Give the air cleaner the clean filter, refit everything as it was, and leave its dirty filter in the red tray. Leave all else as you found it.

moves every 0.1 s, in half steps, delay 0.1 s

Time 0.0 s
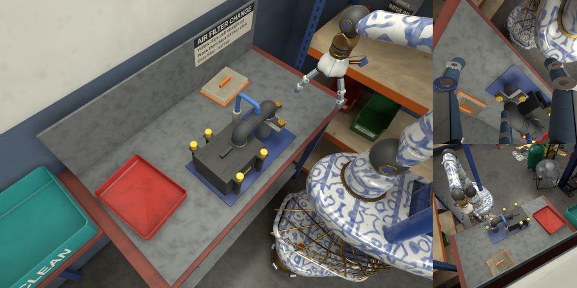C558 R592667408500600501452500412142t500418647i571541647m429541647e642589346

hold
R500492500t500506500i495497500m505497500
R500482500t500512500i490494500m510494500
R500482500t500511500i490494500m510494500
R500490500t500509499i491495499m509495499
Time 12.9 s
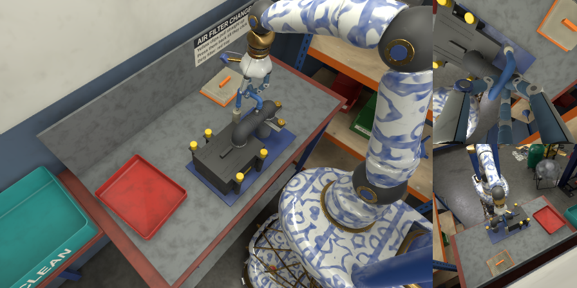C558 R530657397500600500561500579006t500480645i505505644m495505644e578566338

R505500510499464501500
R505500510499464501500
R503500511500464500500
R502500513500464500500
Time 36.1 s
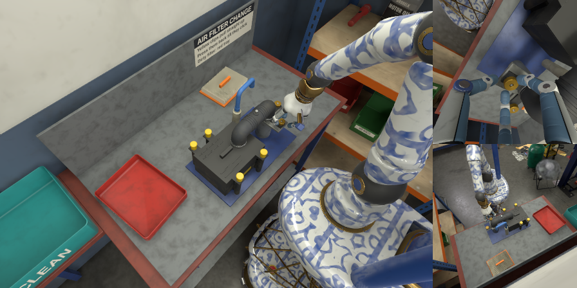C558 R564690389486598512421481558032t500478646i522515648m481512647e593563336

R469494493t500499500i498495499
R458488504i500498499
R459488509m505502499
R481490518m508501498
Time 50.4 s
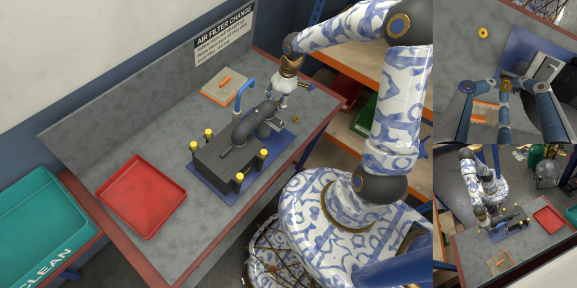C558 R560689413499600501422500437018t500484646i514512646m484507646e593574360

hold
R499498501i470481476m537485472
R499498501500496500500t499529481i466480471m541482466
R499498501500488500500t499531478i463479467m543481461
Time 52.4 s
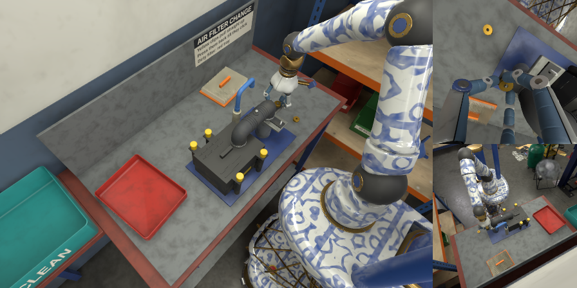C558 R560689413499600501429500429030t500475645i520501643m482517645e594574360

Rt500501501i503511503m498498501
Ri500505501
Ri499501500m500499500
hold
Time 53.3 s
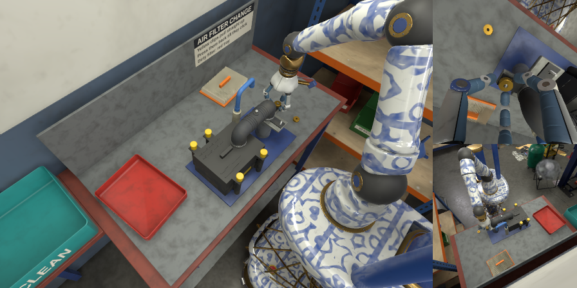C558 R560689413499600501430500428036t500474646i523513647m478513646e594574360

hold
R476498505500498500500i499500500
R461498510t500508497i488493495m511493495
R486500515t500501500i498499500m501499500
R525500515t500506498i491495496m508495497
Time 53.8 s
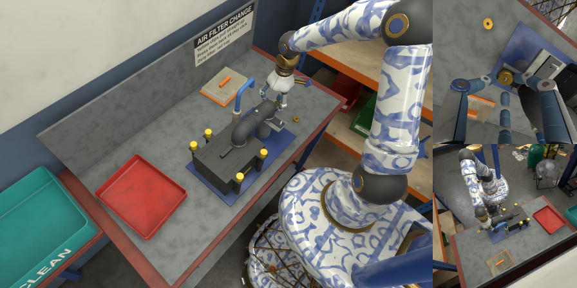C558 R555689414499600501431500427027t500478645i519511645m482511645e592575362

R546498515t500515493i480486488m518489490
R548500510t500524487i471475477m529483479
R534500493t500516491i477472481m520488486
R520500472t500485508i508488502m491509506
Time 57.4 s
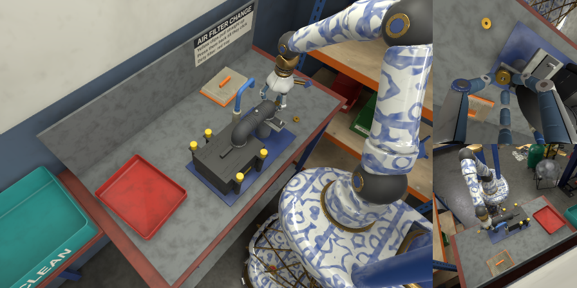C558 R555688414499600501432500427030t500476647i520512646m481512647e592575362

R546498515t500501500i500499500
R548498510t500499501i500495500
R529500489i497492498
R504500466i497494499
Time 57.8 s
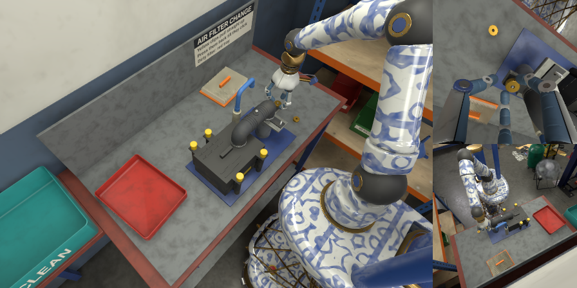C558 R563688416499600501431500427031t500477647i521514647m480512646e596574360

R488498454i499498500
R483500454i500499500m506505500
R477500478m511506499
R469500512m509502498
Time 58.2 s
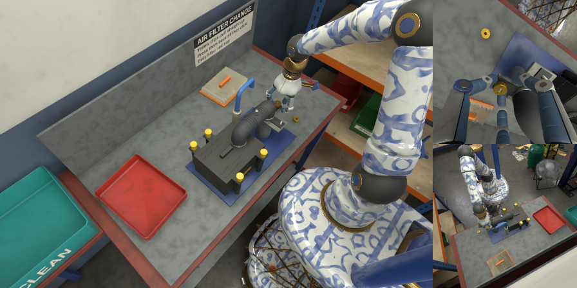C558 R561688408499600501432500427032t500477647i519511647m477512647e594572357

R464500532m503500499
R466500537t500504498m500499500
R494502527t500506498
R529500519
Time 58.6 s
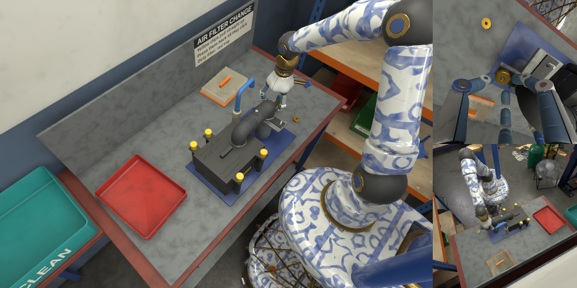C558 R555688414499600501432500427030t500476647i519511646m481512646e592575362

R546498515t500501500
R546498510t500499500i500496500
R517500494i498492499
R482500475i498493499
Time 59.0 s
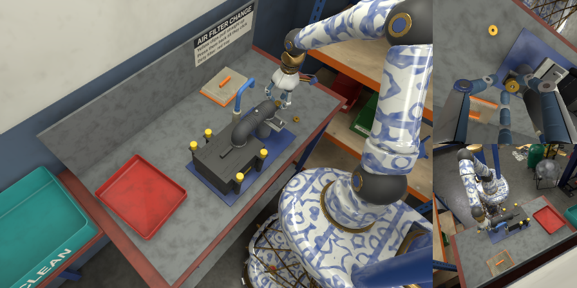C558 R563688416499600501431500427031t500477646i521515647m480512647e595574361

R478500477i500497499
Ri500499500
hold
hold
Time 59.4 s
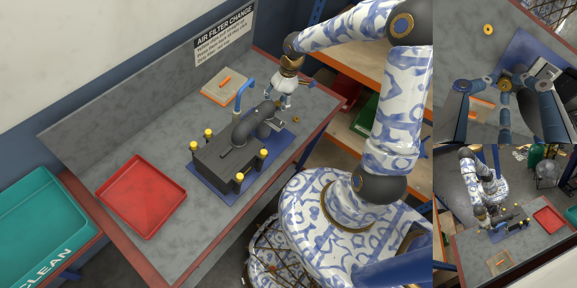C558 R560688412499600501432500427030t500477646i520511647m480512647e594573360

R475500507500502500500
R459500511
R485500516
R526500516499500501500
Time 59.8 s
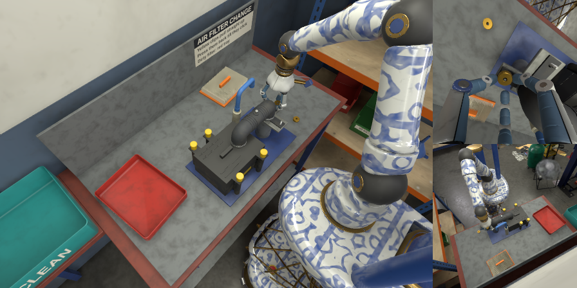C558 R555689414499600501431500428030t500477646i520512647m480512647e592575362

R547498514
R547500508i500495499
R528500491i499489498
R504500466i497492498
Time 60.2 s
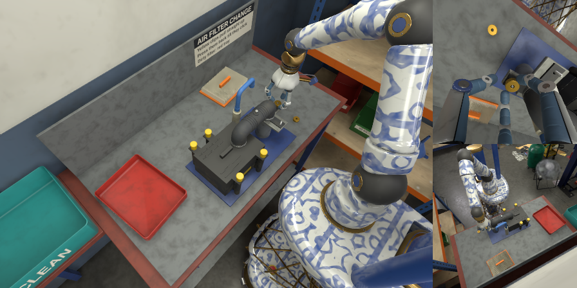C558 R563688416498600500431499428032t500477646i521515647m480512647e596574361

R490498452i499497499
R484500452i500501500m504502499
R478500480m510504498
R468500514m507501498
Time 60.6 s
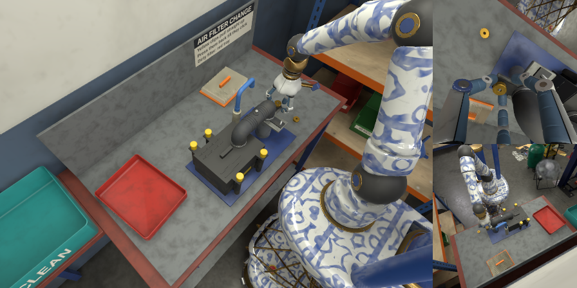C558 R561688407498600501431499428031t500477646i520511646m477511647e594572357

R464502532m502501500
R466500537500500500500t500505499e493520531
R495500528t500507498
R530500520t500504499
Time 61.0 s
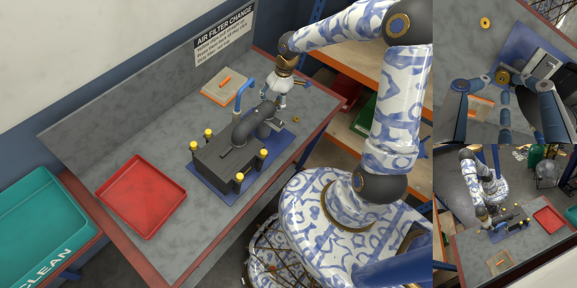C558 R554688414499600500431499428031t500476647i520512646m480512647e593575362

R546498515t500501500
R547500508t500499501i500495500
R529500489i497491499
R504500466t500499500i497492499
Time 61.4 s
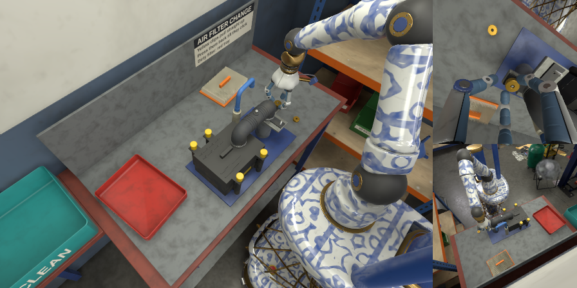C558 R563688416498600500430499428032t500477647i521515647m480512647e597574361

R490498452i500497500
R483500454m504502499
R475500480m511504498
R468500514i500501500
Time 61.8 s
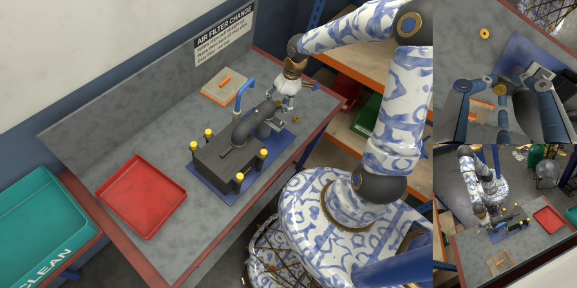C558 R561688408499600501430500428031t500477647i520511647m477511647e595572357

R464500532m503501500
R466502537t500505499m500500501
R494502527t500507498m499499500
R530500520t500504499
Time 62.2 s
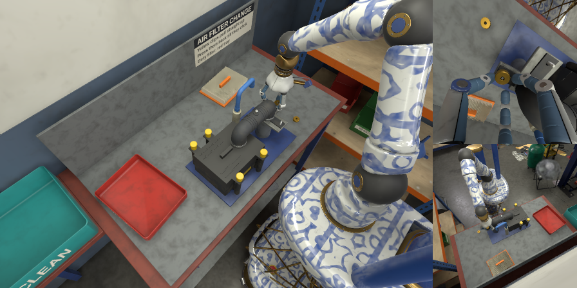C558 R554688414499600500431499428030t500476647i520511647m481512647e593575362

R547498514t500501500
R547498508t500499500i500496499
R528500491i498491498
R504500466t500499500i498492498
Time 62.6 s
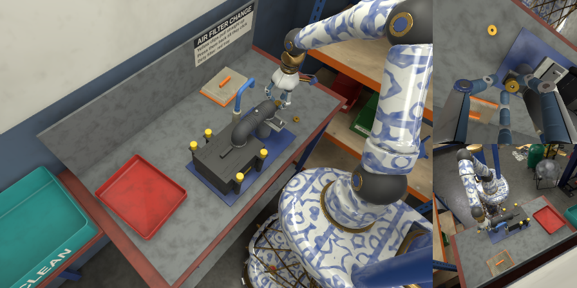C558 R563688416498600501430499428031t500478646i521515647m480511646e596574361

R490500452i500497499m500501500
R483500454i501499500m504502500
R477500481m509503499
R468500514m508502499
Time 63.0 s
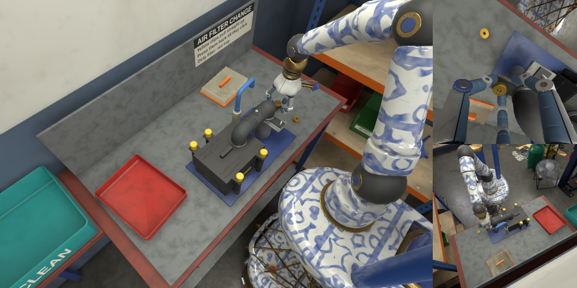C558 R561688408499600501430500428031t500477646i520511646m476510647e595572357

R464500532m503502499
R466502537m501501500
R494502527t500507498
R529500519t500503499
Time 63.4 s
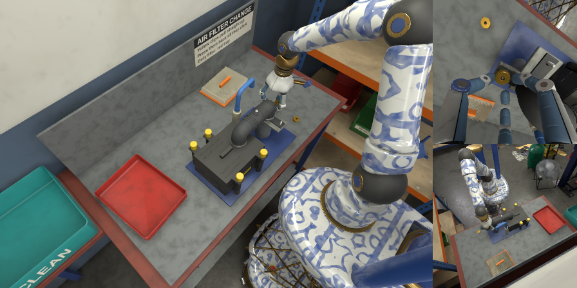C558 R554688414499600500431499428030t500476647i520511646m481512646e593575362

R547498514
R550498508t500499500i500496500
R529500489i497492499
R504500466i497494499
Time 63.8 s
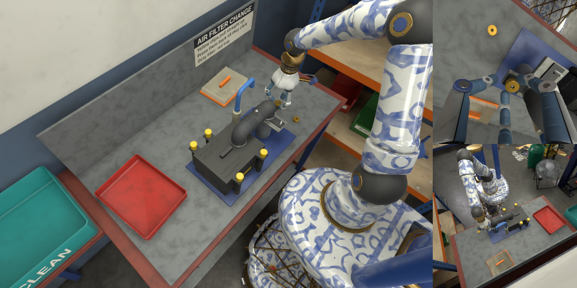C558 R563688416498600501430499428031t500477646i521514647m480512647e596574361

R488500454i500497500
R483500454m504502500
R477500478m509502498
R468500514i500501500m508502498
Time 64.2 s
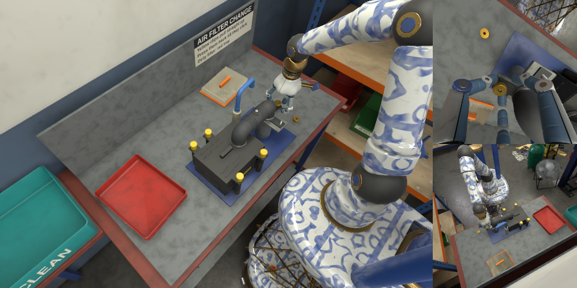C558 R561688408499600501430500428032t500477646i520511647m477510648e595572357

R464502532m503502499
R466502537t500505499
R495500528t500507499
R530498520
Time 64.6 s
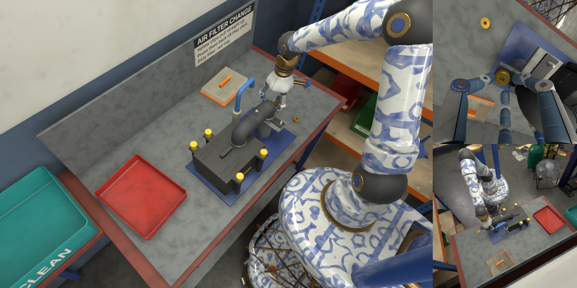C558 R554688414499600500431499428030t500476647i520512647m481512646e593575362

R547498514t500501500m499500500
R544500508t500499500i500495499
R512500492i496492498
R481500474500502500500i498495499
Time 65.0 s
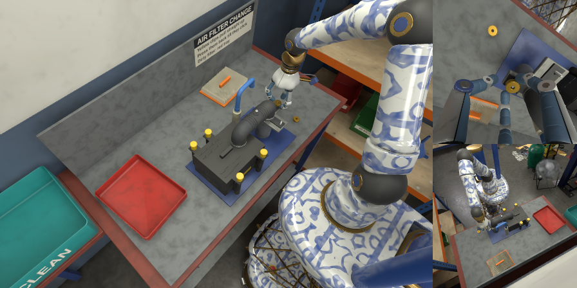C558 R563688416498600500430499428031t500478646i521514647m480512646e596574361

R479498478500514500500i500498500
R491498492500524500500
R500498500500516500500
R500498500500506500500
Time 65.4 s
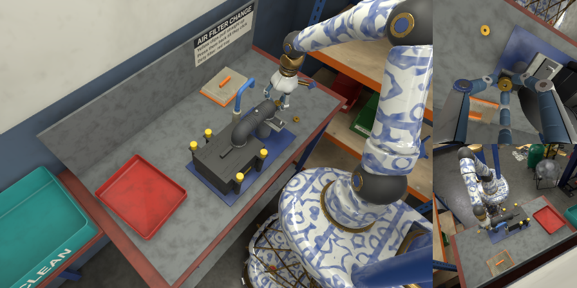C558 R559688413498600501423499436030t500477647i520511647m480512646e594573359

hold
hold
Rt500505500i496498500m503498500
hold
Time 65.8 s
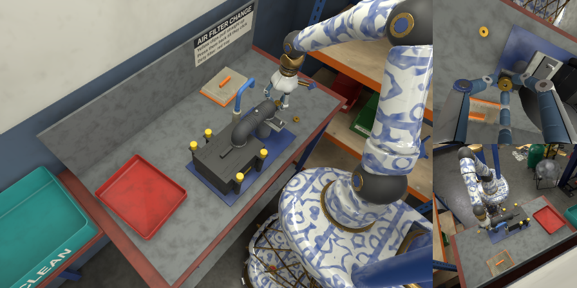C558 R559688413498600501422499437028t500478647i519511647m480512646e594573359

Rt500505500i495498500m503498500
Rt500505500i495497500m504498500
Rt500499500i499500500m501499500
Rt500505497i493496496m506496497
Rt500511494i487492492m512492493
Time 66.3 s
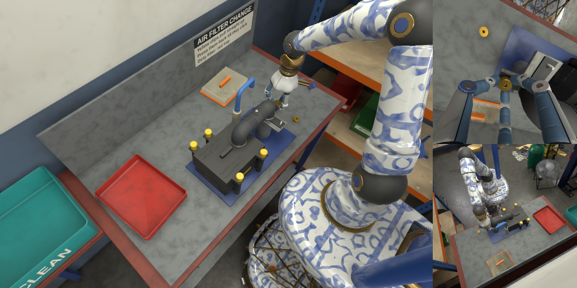C558 R559688413498600501422499437023t500481647i516510648m483510647e594573359

Rt500515493i482489489m517490490
R500500500500494500500
R500496500500482500500
R500494500500474500500t500509496i489493494m511494495
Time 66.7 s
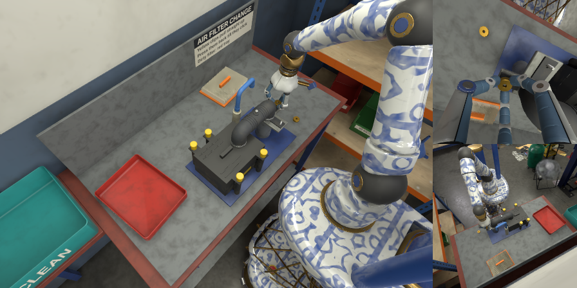C558 R559688413498600501425499434019t500483646i515509646m484509646e594573360

R500494500500472500500
R501496499500480500500
R500498500500490500500i489492494
hold
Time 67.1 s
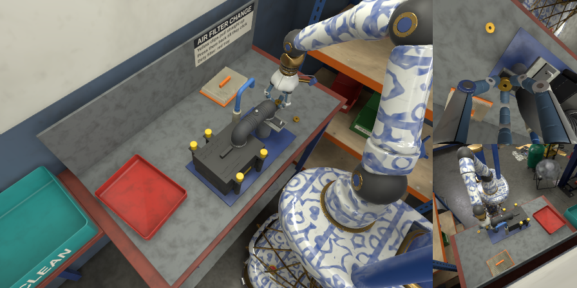C558 R559687412498600501437499422020t500483646i515509646m484509646e595573360

hold
hold
R501484499
R503468503
